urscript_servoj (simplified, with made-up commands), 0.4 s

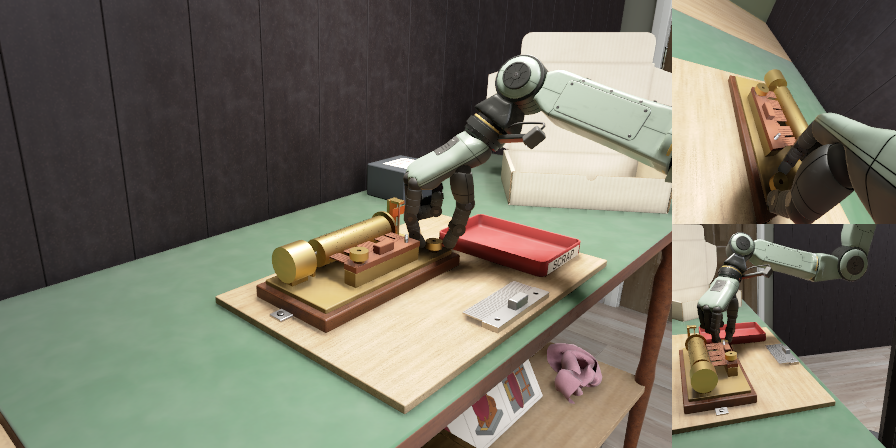R joints -16 7 98 27 -79 -47, 525 233 62, 0 0 -100, 44 90 0, 14, tips 20 33 149, 21 78 150, 9 53 79, -13 50 71. Torso joints 751. Camera -153 732 386, 85 -41 -34, -44 -90 0
servoj([-0.2726, 0.1135, 1.7026, 0.4744, -1.3732, -0.8251])
rq_move(225)
set_thumb([0.020, 0.033, 0.149])
set_index([0.021, 0.078, 0.150])
set_middle([0.009, 0.053, 0.079])
set_ring([-0.013, 0.050, 0.071])
set_torso([0.751])

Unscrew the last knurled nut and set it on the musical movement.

servoj([-0.2802, 0.1182, 1.7917, 0.4493, -1.4386, -0.7456])
rq_move(212)
set_thumb([0.020, 0.029, 0.149])
set_index([0.020, 0.084, 0.150])
set_middle([0.009, 0.051, 0.084])
set_ring([-0.013, 0.049, 0.077])
